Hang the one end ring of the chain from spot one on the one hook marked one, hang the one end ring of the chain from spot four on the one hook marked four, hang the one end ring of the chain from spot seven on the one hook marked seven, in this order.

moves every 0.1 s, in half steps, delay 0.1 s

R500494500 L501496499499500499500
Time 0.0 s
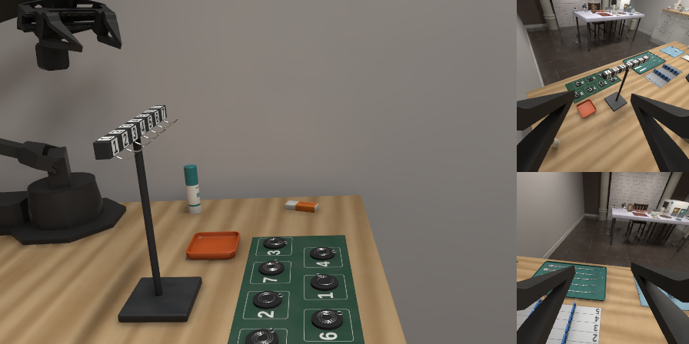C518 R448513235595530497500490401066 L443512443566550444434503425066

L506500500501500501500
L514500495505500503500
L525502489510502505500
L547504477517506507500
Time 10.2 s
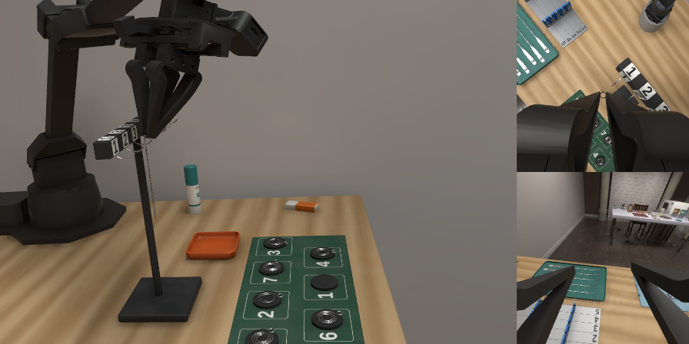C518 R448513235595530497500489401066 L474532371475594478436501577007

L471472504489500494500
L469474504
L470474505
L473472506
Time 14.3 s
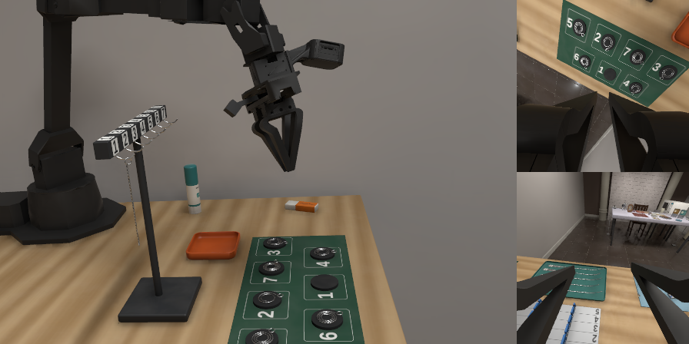C518 R448513235595530497500489401066 L513555406525595481484524596014

L581582581523522511500
L574590573523522520500
L562594563524522527500
L547592546521518529500
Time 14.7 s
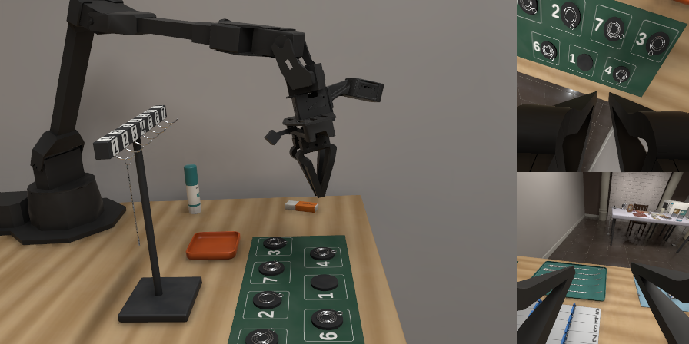C518 R448513235595530497500489401066 L524570417514599491495510599014

L534584532517516528500
L525570518513510521500
L515554511508508515500
L510538505505504509500
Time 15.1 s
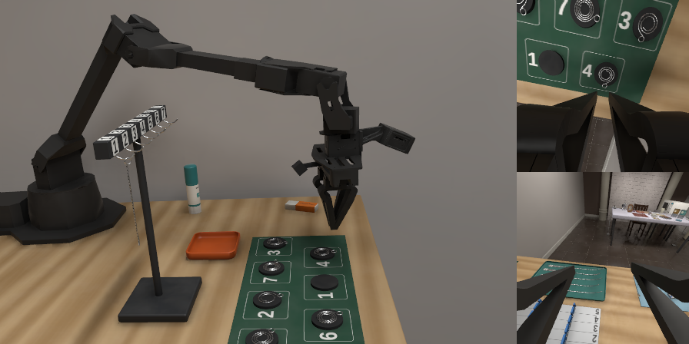C518 R448513235595530497500489401066 L528584421499600499501501600014

L507524505
L505510503
hold
hold
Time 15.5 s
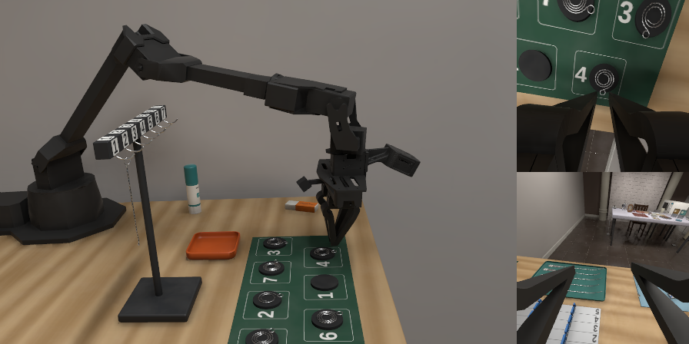C518 R448513235595530497500489401066 L527588421496600501502500600014

hold
hold
hold
L505490503
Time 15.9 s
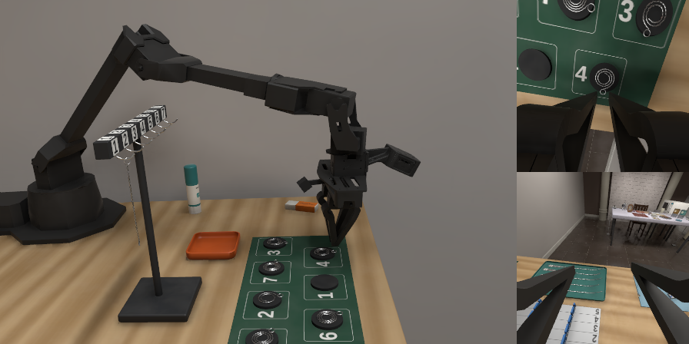C518 R448513235595530497500489401066 L528588421496600500502500600014

hold
hold
hold
hold
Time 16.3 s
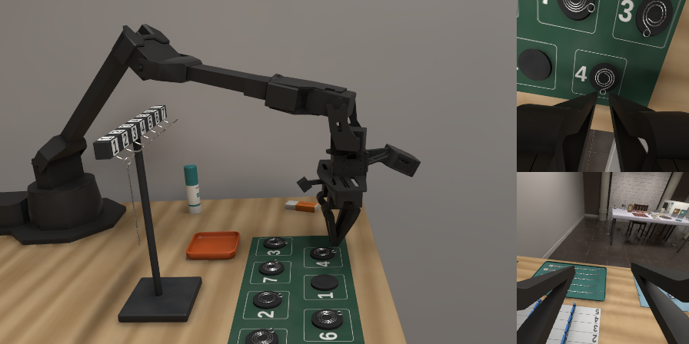C518 R448513235595530497500489401066 L528588421496600501502500600014

L505494503
L508496503
L508500503499500496500
L508502503
